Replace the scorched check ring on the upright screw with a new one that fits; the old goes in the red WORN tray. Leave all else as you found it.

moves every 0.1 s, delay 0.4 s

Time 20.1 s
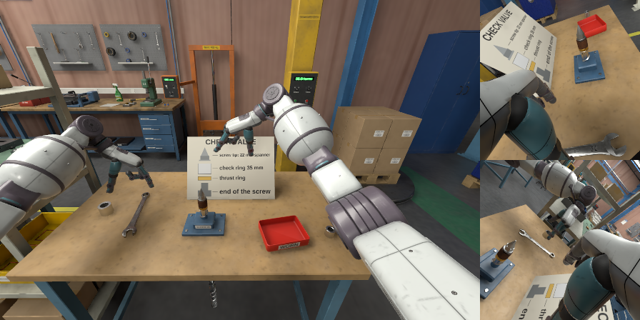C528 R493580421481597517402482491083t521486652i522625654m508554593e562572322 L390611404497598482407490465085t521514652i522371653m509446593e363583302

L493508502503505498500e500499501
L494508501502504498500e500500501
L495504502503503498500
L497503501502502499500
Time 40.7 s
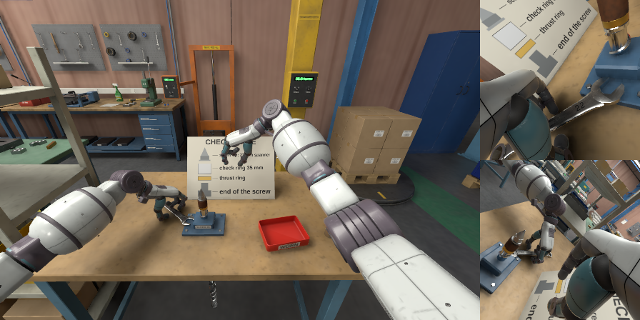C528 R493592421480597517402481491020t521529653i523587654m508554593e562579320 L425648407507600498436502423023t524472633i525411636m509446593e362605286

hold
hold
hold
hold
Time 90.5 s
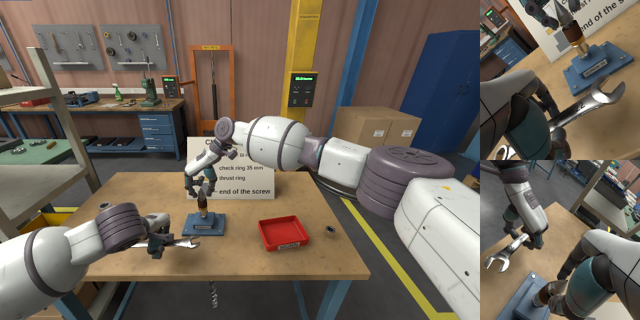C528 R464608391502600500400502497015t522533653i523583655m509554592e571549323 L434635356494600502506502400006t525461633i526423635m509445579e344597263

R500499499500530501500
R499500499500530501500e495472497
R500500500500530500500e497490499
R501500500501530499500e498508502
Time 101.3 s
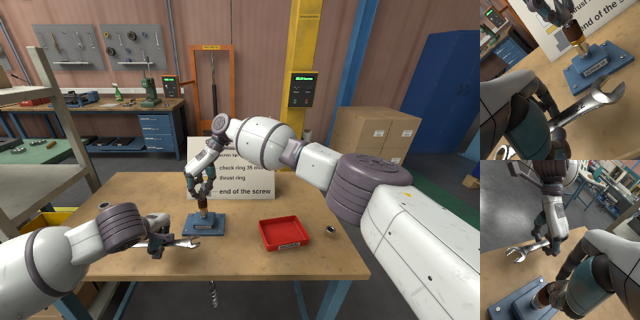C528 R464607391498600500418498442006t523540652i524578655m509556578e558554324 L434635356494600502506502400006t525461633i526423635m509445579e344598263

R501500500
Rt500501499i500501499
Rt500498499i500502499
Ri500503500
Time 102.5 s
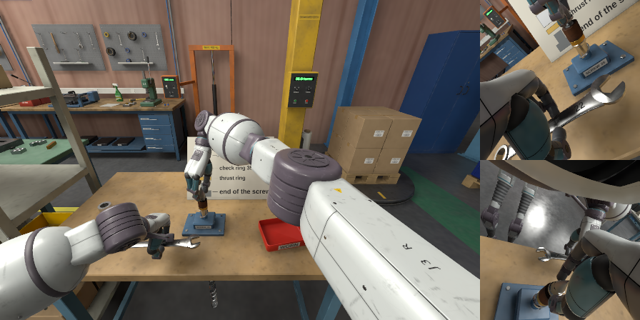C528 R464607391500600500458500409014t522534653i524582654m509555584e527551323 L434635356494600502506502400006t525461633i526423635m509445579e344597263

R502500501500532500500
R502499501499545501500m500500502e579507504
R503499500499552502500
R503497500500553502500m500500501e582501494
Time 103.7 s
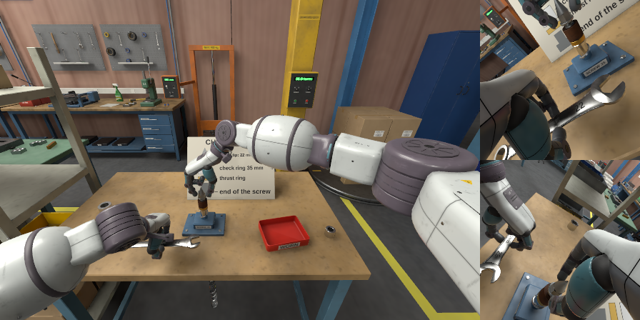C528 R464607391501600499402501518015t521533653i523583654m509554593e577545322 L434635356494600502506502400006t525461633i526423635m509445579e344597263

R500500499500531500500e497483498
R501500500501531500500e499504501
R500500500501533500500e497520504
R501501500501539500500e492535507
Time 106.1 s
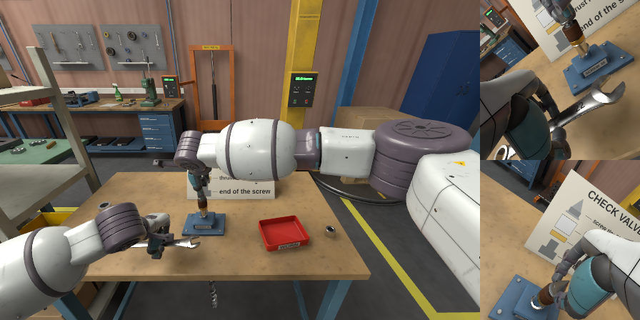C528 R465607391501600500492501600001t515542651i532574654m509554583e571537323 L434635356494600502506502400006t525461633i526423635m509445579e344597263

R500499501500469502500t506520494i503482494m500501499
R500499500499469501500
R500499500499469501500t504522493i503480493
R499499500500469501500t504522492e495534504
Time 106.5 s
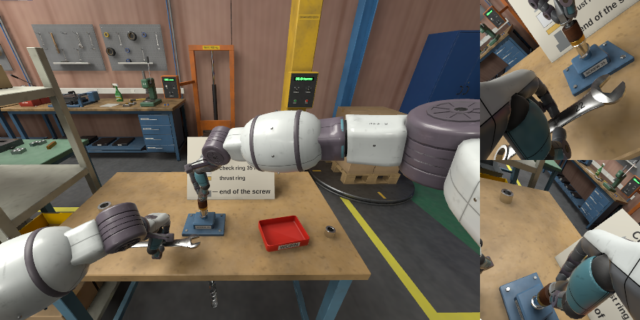C528 R465607391501600501435500576005t522540653i524577654m509555579e581528320 L434635356494600502506502400006t525461633i526423635m509445579e344597263

R499499500500468501500
R499499500500464500500t503523492i503478492
R499499500500460500500t503524492i504477492e468526508
R499499500500456499500i504476491
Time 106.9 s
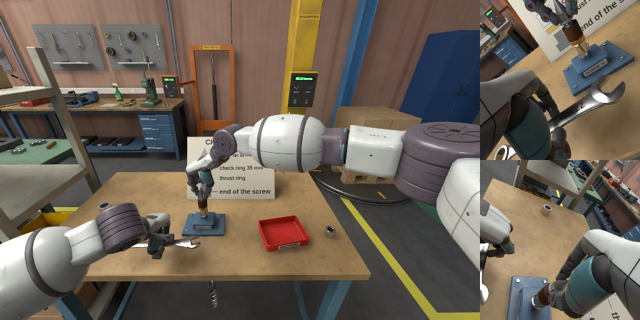C528 R465608391500600500409500542006t524540653i524577654m509556578e583537320 L434635356494600502506502400006t525461633i526423635m509445579e344597263

R499499500500452499500
R499499500500449499500t502523492i504477491e428503508
R499500499500447499500
R499500499501449498500
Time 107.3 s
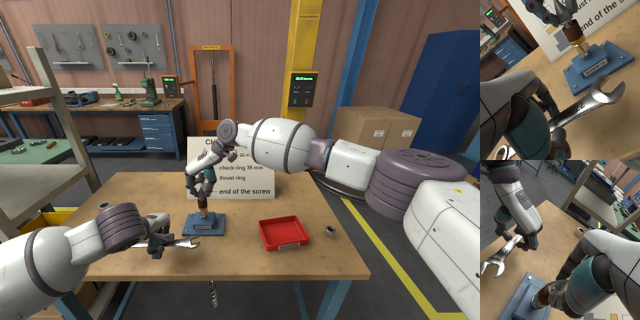C528 R464607391499600500400499491006t524540653i523577655m509556578e575549322 L434635356494600502506502400006t525461633i526423635m509445579e344597263

R499501499500460497500
R500500499500473497500t503525491i504475491
R500500499500486497500t503526490i504474490
hold
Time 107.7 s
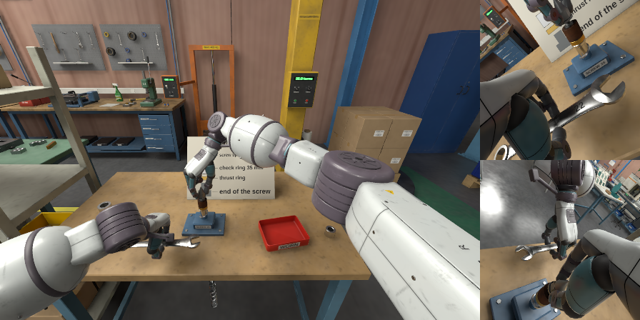C528 R464607391497600500431498428005t523540653i524577654m509556578e550553325 L434635356494600502506502400006t525461633i526423635m509445579e344597263

R501500500
hold
hold
R500499500
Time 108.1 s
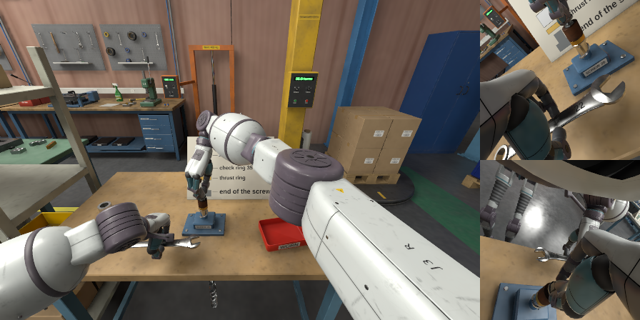C528 R464607391497600499458498409005t523540653i524577654m509556578e528551323 L434635356494600502506502400006t525461633i526423635m509445579e344597263

R500498500
R500497500
R500497500t504525491i504475490
hold
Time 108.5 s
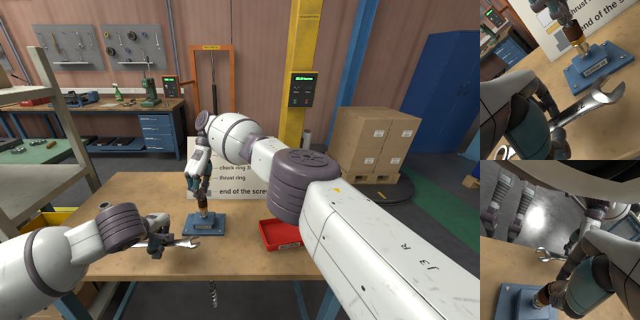C528 R464607391499600499458499409005t522540652i523577654m509556578e526550323 L434635356494600502506502400006t525461633i526423635m509445579e344597263

hold
hold
R503491500500501500500
R507484500500504500500e519490503
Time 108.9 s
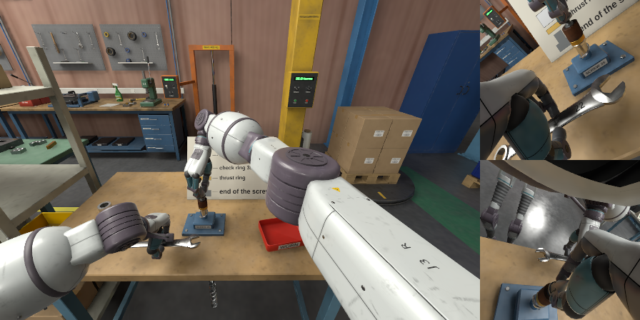C528 R464606391499600499458499409005t522540652i524577654m509556578e526550323 L434635356494600502506502400006t525461633i526423635m509445579e344597263

R517484500501508500500
R526491500500513500500
R531495500500515501500
R530498500499515501500
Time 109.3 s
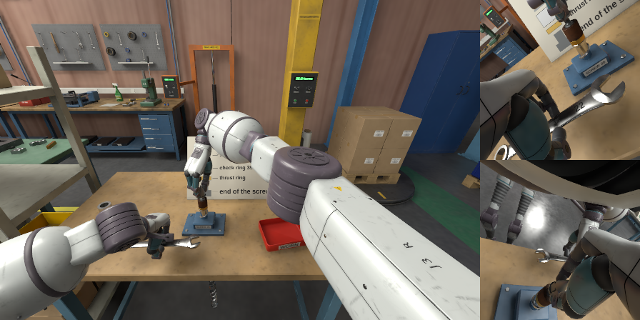C528 R464605391500600499458499409005t522540652i524577654m509556578e527549323 L434635356494600502506502400006t525461633i526423635m509445579e344597263

R525507500499513501500e544506499
R520519500499511501500
R519533500500511500500
R521543500500512500500
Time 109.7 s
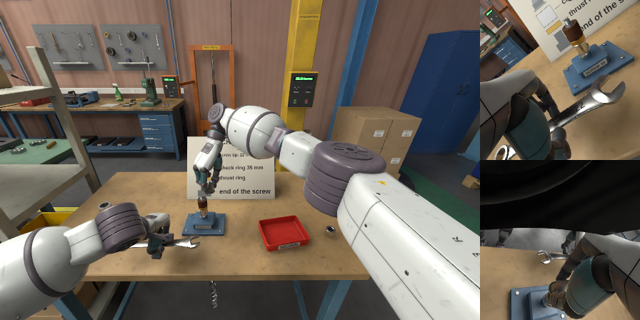C528 R474601391500600501442501418005t522540652i524577654m509556578e545548325 L434635356494600502506502400006t525461633i526423635m509445579e344597263

R523548501500512501500e532526494
R523547501500511501500e528524493
R520545500500510501500e524523493
R516543499500508500500e518523493
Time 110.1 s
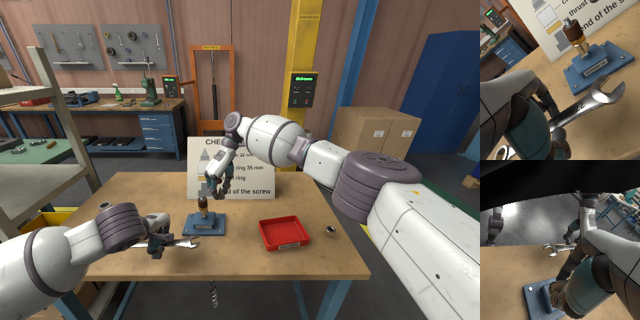C528 R483610391501600500429501429005t522540652i524577654m509556578e561552325 L434635356494600502506502400006t525461633i526423635m509445579e344597263

R510536500500506500500e510520495
R505528501e504515496
R502521500e500511498
R501515500e499507498
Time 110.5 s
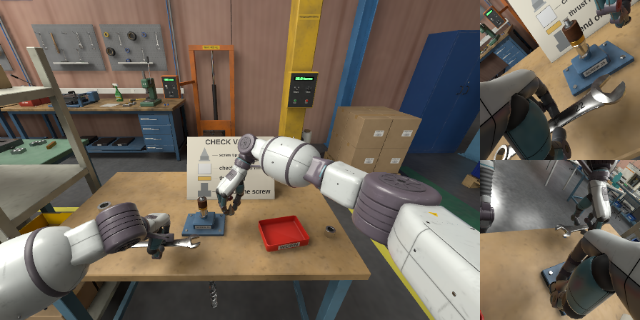C528 R491630391500600500419500441005t522540652i524577654m509556578e572563322 L434635356494600502506502400006t525461633i526423635m509445579e344597263

R500507500
R500503499
hold
hold
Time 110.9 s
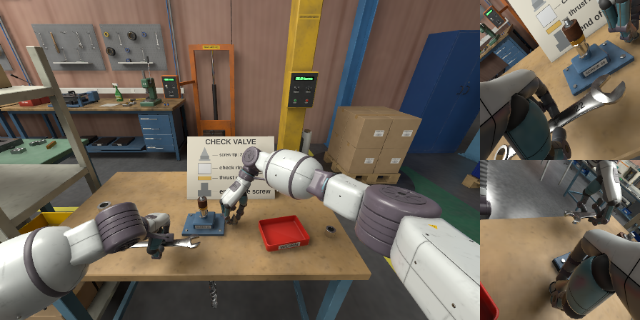C528 R494640391500600500417500444005t522540652i524577654m509556578e574569320 L434635356494600502506502400006t525461633i526423635m509445579e344597263

hold
R500501500
R500502500
R500503500
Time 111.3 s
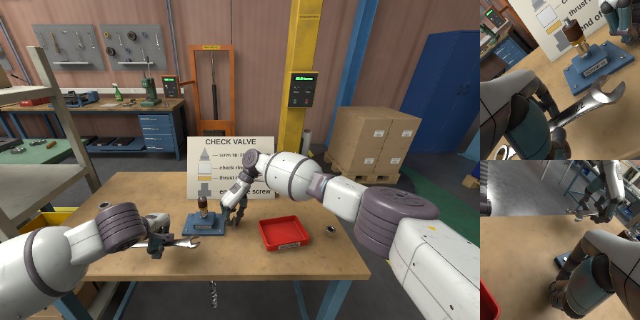C528 R494642391500600500417500444005t522540652i524577654m509556578e574570320 L434635356494600502506502400006t525461633i526423635m509445579e344597263

R500503500
R500503500500501500500
R500503500
R500500500500500500500
hold
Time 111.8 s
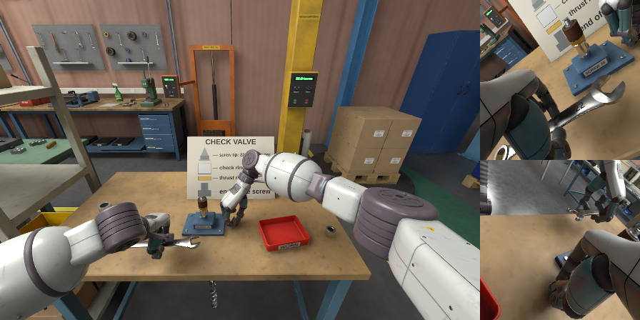C528 R494643391500600500417500444005t522540652i524577654m509556578e574571320 L434635356494600502506502400006t525461633i526423635m509445579e344597263

hold
hold
hold
hold
Rt503513496i502487496
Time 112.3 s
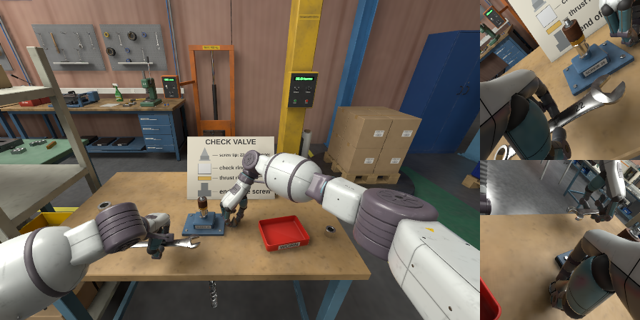C528 R494643391500600500417500444005t521540652i524577654m509556578e574571320 L434635356494600502506502400006t525461633i526423635m509445579e344597263

Rt500501500i500499500
Rt500499500i500501500
hold
Rt500500499i500500499
Rt501500500i500501500
Rt500495500i499504500m500500501
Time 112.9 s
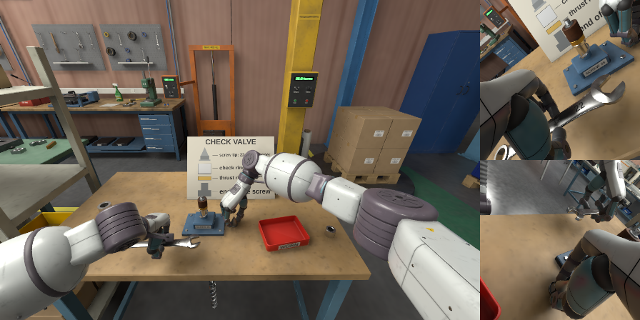C528 R494643391500600500417500444007t521539653i523578654m509556578e574571320 L434635356494600502506502400006t525461633i526423635m509445579e344597263

Rt500489500i498510500m500499506
Rt500489500i498513500m500498509
Ri499508500m500498509
Rt500497501i500501501m500500507
Rt500499501m500501505
R500494500i500499500m500500503
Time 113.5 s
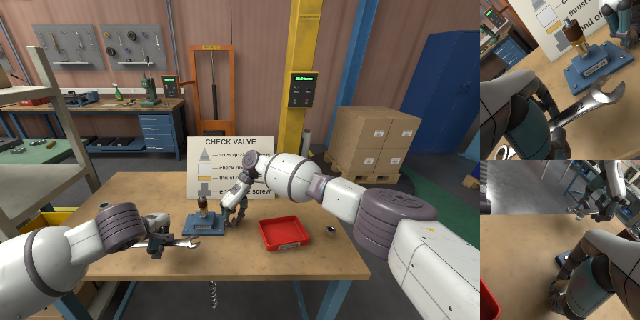C528 R494643391500600500417500444013t521535653i523582654m509556579e574571320 L434635356494600502506502400006t525461633i526423635m509445579e344597263

R500483500m500500502
R499468500501501500500t500498500i499502500
R495456498502503500500t500495500i499505500e513477501
R489449497504506501500e516473501
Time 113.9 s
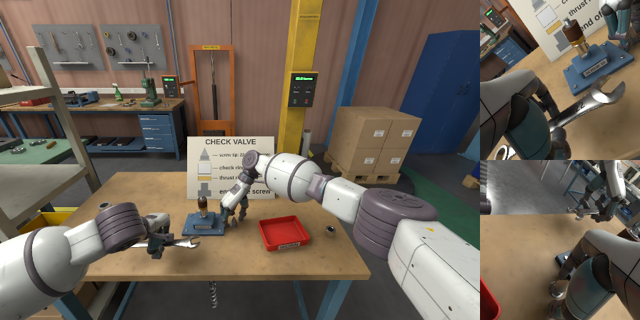C528 R494643391500600500417500444026t521526653i522590655m509554591e574571320 L434635356494600502506502400006t525461633i526423635m509445579e344597263

R483446497506509501500e518471500
R478448497507512502500e517473499
R475449497508514502500e516473498
R473454497509515503500e514475498
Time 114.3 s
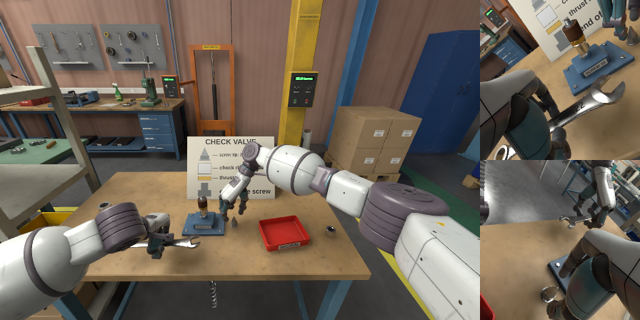C528 R493632391500600501416501446028t521524653i522592655m509554593e577566320 L434635356494600502506502400006t525461633i526423635m509445579e344597263

R471466496509515504500e511480498
R471481497510515504500e510485497
R471492498510515505500e507489498
R473499497509514505500
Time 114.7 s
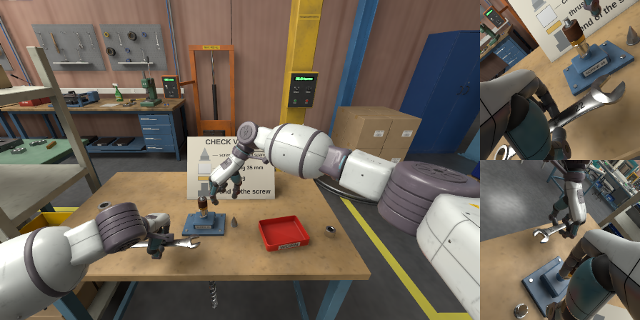C528 R485611391500599511409505460032t521521653i521595655m509554593e584554320 L434635356494600502506502400006t525461633i526423635m509445579e344597263

R478501497508511505500
R483500498506508504500
R488501499505506504500
R493501499
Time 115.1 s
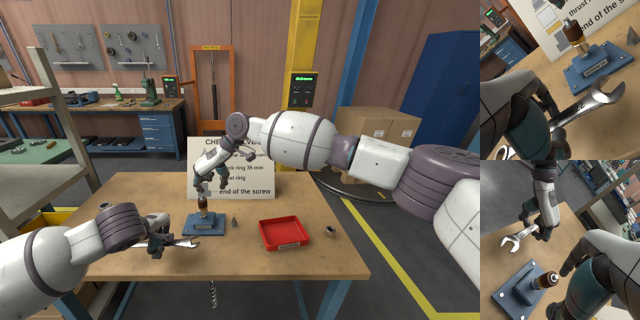C528 R473601390500597525402505481032t521521653i521595655m509554593e587547319 L434635356494600502506502400006t525461633i526423635m509445579e344597263

hold
hold
hold
hold
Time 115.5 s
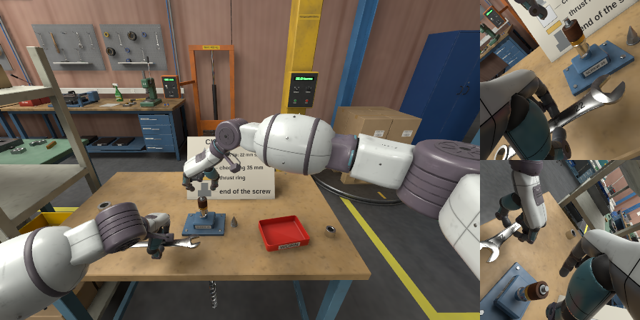C528 R465601390499594533400501494032t521521653i521595655m509554593e588544319 L434635356494600502506502400006t525461633i526423635m509445579e344597263

R500510501500501500500
R501520502e498507501
R501528501e498511501
R500526501e501511499
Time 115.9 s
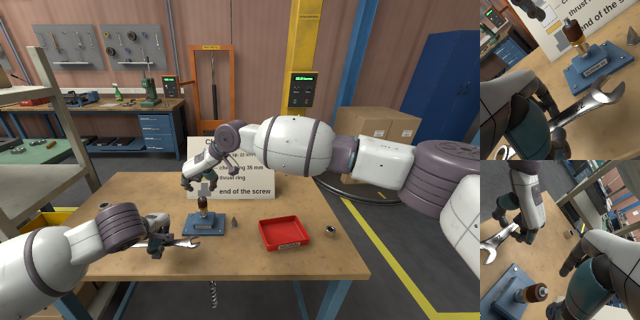C528 R464601390498594534400500495032t521521653i521595655m509554593e588545318 L434635356494600502506502400006t525461633i526423635m509445579e344597263

R500524500
R500516500
R500508500
R500503499
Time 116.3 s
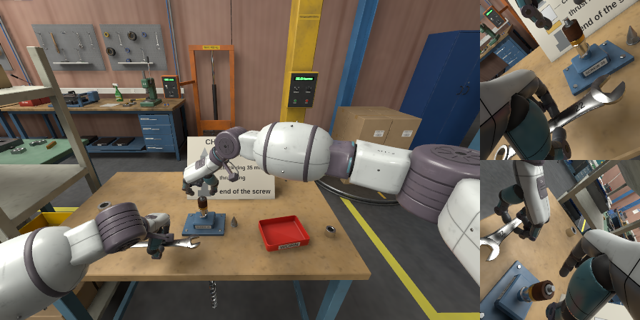C528 R465608390498594534400500496032t521521653i521595655m509554593e588547319 L434635356494600502506502400006t525461633i526423635m509445579e344597263

hold
Rt500504500i500498500
Rt501507500i501495500
Rt500510500i501491500
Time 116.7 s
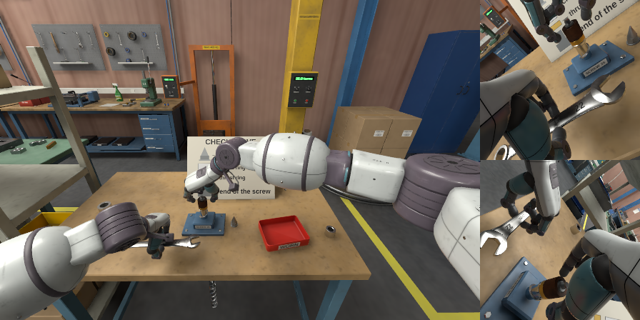C528 R465615390498594534400500496032t521521653i521595655m509554593e587551319 L434635356494600502506502400006t525461633i526423635m509445579e344597263

Rt500511500i501490500
Rt500500499i500499500
Rt501507498i501492498m500500498
Rt502518495i503481495m500500496
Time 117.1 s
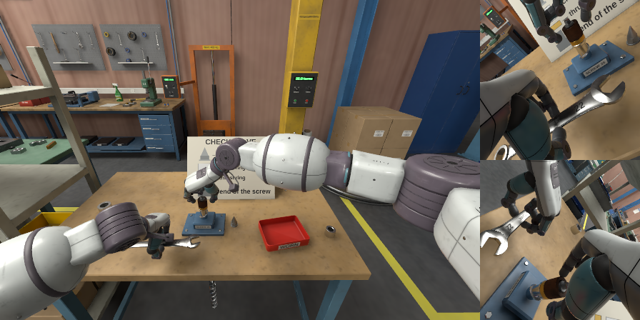C528 R465615390498594534400500496028t521524653i522593655m509554593e587551319 L434635356494600502506502400006t525461633i526423635m509445579e344597263

Rt503531491i505470490
Rt503530491i505470490m500500496
Rm500500496
Rt503529490m500500496
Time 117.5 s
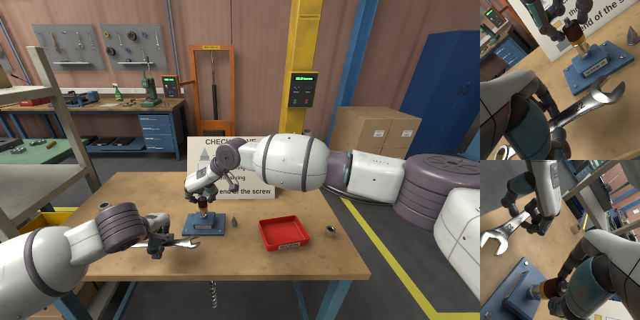C528 R465615390498594534400500496017t522532653i523585654m509554592e587551319 L434635356494600502506502400006t525461633i526423635m509445579e344597263

Rm500500496
Rm500500496
R500499500
R500498500m500500497
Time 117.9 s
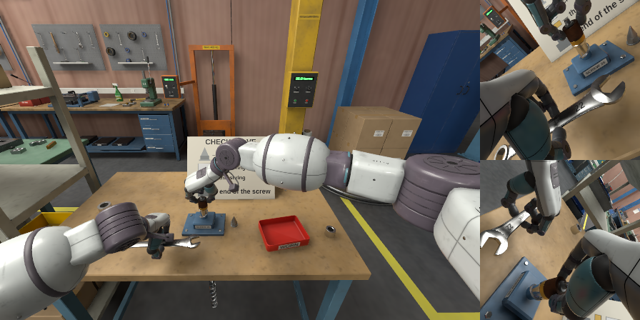C528 R465615390498594534400500496013t522535653i523583654m509554587e587551319 L434635356494600502506502400006t525461633i526423635m509445579e344597263

R500495500
R500492500t503527491i505471490m500501498
R500490500
R500488499
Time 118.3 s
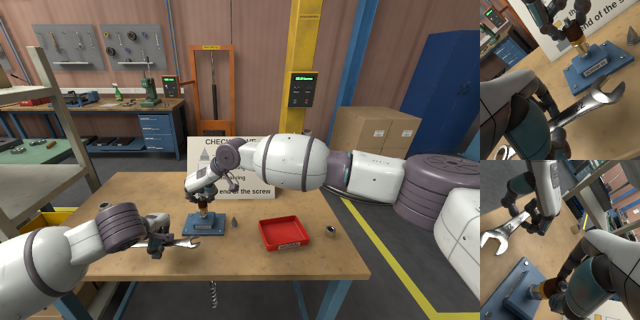C528 R465615390498594534400500496013t522535652i523583654m509554582e587551318 L434635356494600502506502400006t525461633i526423635m509445579e344597263

R500486499
R500484500
R501483500t503526492i505472491m500501499
R504480499e503486499
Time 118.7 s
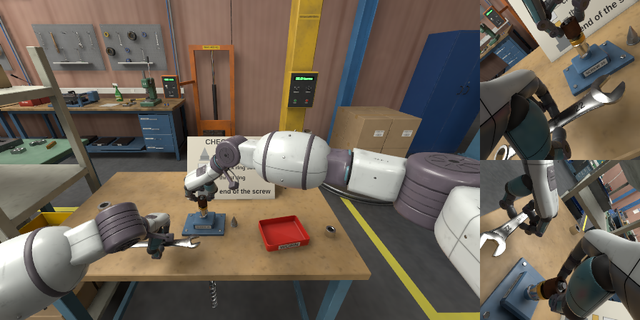C528 R465613390498594534400500496013t522535653i523583654m509555579e588550318 L434635356494600502506502400006t525461633i526423635m509445579e344597263

R509480498500501500500
R521485496500504500500
R533495494500506500500t503526492i502473491
R544502493500507500500t503525492i502474491e538496484
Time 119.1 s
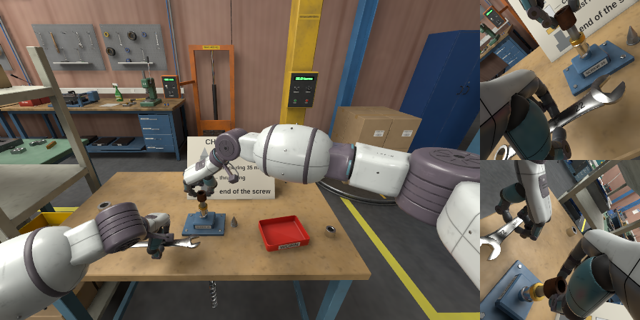C528 R465608390498594534400500496013t522535653i523583654m509555579e588548318 L434635356494600502506502400006t525461633i526423635m509445579e344597263

R549508492499507500500e540498481
R550514492499507500500e540501479
R548516492499508500500e538503478
R548520492499508500500e536506478
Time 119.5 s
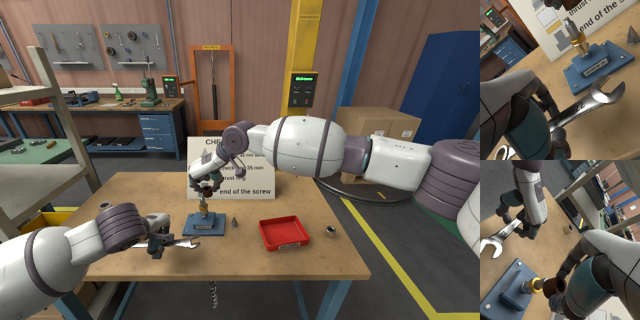C528 R473601389500594534400500500014t522535653i525583655m509556578e595543316 L434635356494600502506502400006t525461633i526423635m509445579e344597263

R547520492500507500500e536507476
R547520493500507500500e533507476
R548520492500508499500e533507474
R548520492499508499500e531507474
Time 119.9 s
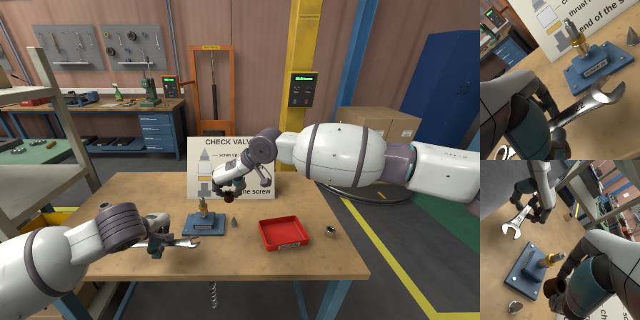C528 R492606386503594534401500511014t522535653i523583654m509556578e611544307 L434635356494600502506502400006t525461633i526423635m509445579e344597263

R548520492500507499500e531507472
R547520493500507500500e528507472
R546521493500507500500e526508472
R538526494500506500500e520510477
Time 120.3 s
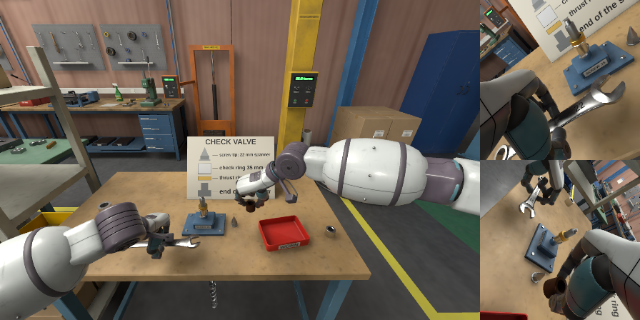C528 R512614382507594533402500521014t522535653i523583654m509556578e625546297 L434635356494600502506502400006t525461633i526423635m509445579e344597263

R528531495500505499500e514512484
R515531497e506514492
R506527499e501513498 Lt502491497
R501519501e499509500
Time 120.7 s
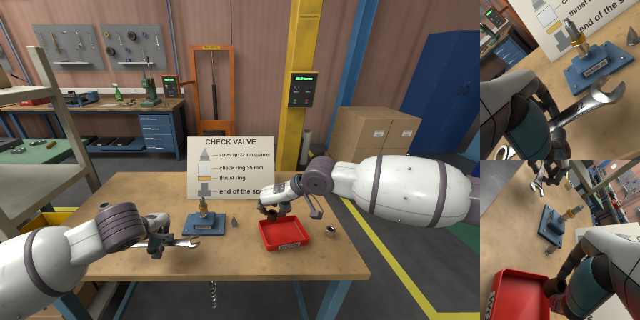C528 R531623379510594532405500531014t522535653i523583654m509556578e637550286 L434635356494600502506502400006t525461633i526423635m509445579e344597263

R500516500e498507501
R500507500e499504500
Re500501500
hold
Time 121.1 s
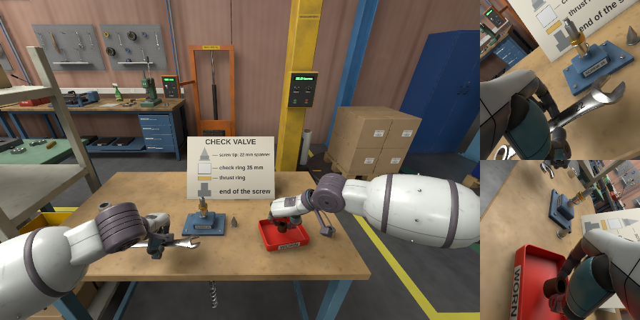C528 R539635378512594532406500535014t522535653i523583654m509556578e640555281 L434635356494600502506502400006t525461633i526423635m509445579e344597263

hold
hold
R500501500
R500503500
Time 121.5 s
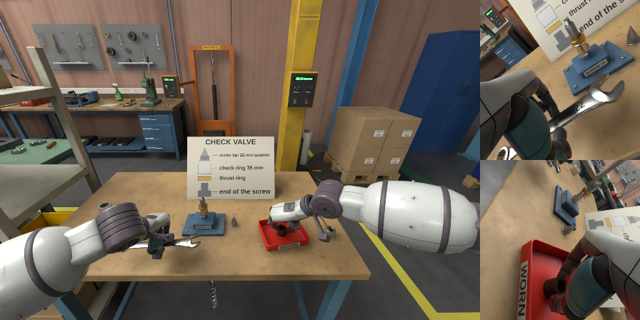C528 R539639378513594532406500535014t522535653i523583654m509556578e640557282 L434635356494600502506502400006t525461633i526423635m509445579e344597263

R500504500
R500504500
R500503500
R500499500t504526492
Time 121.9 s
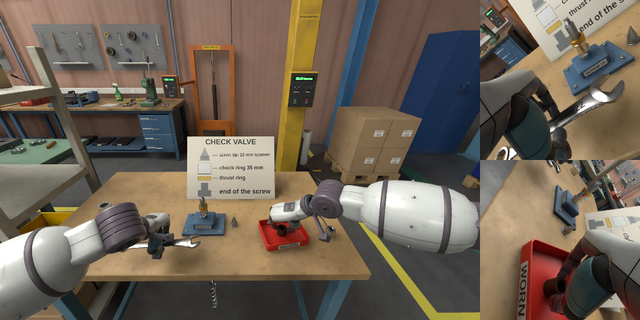C528 R539639378513594532406500535014t522535653i523583654m509556578e640557282 L434635356494600502506502400006t525461633i526423635m509445579e344597263

R500499500
hold
hold
hold
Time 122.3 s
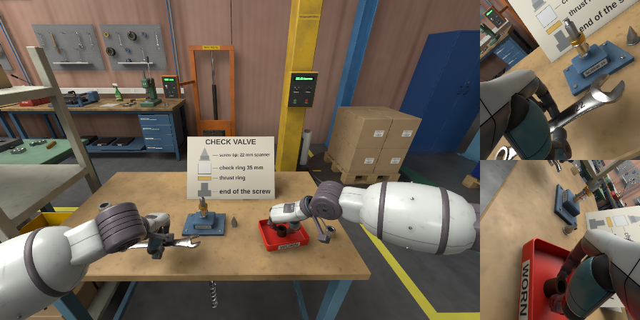C528 R539640378512594532406500535014t522535653i523583654m509556578e640558282 L434635356494600502506502400006t525461633i526423635m509445579e344597263

hold
Rt503525492i504476492
Rt501512497i501488497
R500500499t500499500i499500500
hold
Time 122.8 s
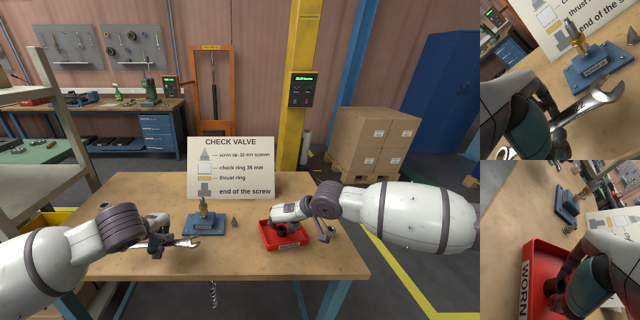C528 R539640378513594532406501535014t523535653i523583654m509556578e640558282 L434635356494600502506502400006t525461633i526423635m509445579e344597263

Ri501500500
Rt501500500i501500500
Rt500499500i500501500
Rt500494500i499505500m500500501
Rt499489500i498510500m500499506
R500500500t499491500i499508500m500498509
Rt499496500i499503500m500498509
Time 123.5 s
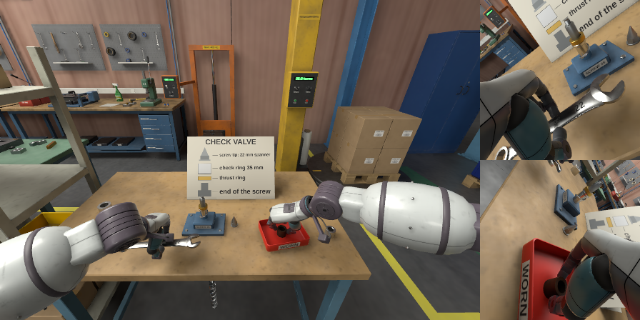C528 R539640378513594532406500535017t523533653i523585655m509556578e640558282 L434635356494600502506502400006t525461633i526423635m509445579e344597263

Ri500499500m500500507
Rm500500505
R500493500
R500483500
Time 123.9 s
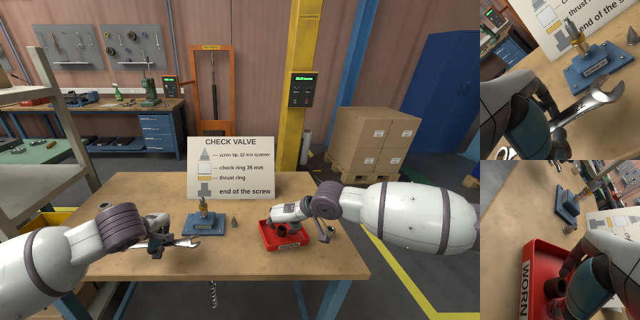C528 R539640378513594532406500535030t522523653i522594655m509555584e640558282 L434635356494600502506502400006t525461633i526423635m509445579e344597263

R505474500500501501500t500498500i500502500
R513472500500503501500m500500501
R528479501500506500500i500501500e514488484
R542490501500508500500e517491478
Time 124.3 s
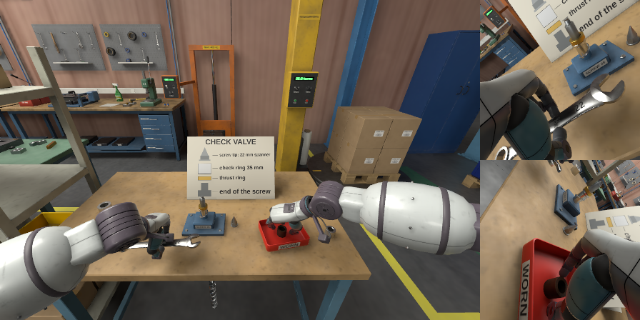C528 R539640378513594532406501535030t521523653i522593655m509554592e640557282 L434635356494600502506502400006t525461633i526423635m509445579e344597263

R552498502499509500500e519496474
R556499502500510500500e519496472
R555500502500510500500
R553499502500510500500 Lt501490496
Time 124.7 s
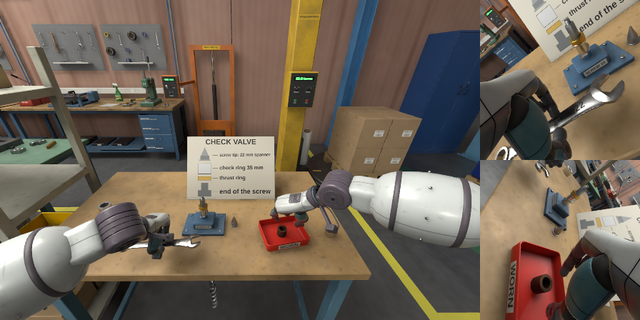C528 R545629378513594532408500539032t521521653i522595655m509554593e644553278 L434635356494600502506502400006t525461633i526423635m509445579e344597263

R546500502500509500500
R539500502500508500500
R529500501500506500500
R520500501500504499500e504496492
